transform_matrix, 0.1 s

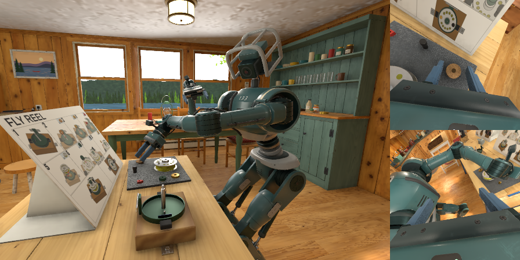R 291 -157 287, -4 90 -43, 97 -7 -23, 110. L 599 44 39, 67 28 -69, 39 -92 0, 53. Base. Camera 547 861 305, -23 -96 -18, -97 23 1
right matrix: 0.238 0.971 -0.036 0.291 0.422 -0.070 0.904 -0.157 0.875 -0.231 -0.426 0.287; gripper: 0.110
left matrix: 0.633 0.393 0.667 0.599 0.271 -0.920 0.284 0.044 0.725 0.001 -0.689 0.039; gripper: 0.053
base: 0.000 0.000 0.000

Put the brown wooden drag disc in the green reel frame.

right matrix: 0.238 0.971 -0.036 0.291 0.422 -0.070 0.904 -0.157 0.875 -0.230 -0.426 0.287
left matrix: 0.633 0.392 0.668 0.600 0.271 -0.920 0.283 0.045 0.725 0.002 -0.688 0.032
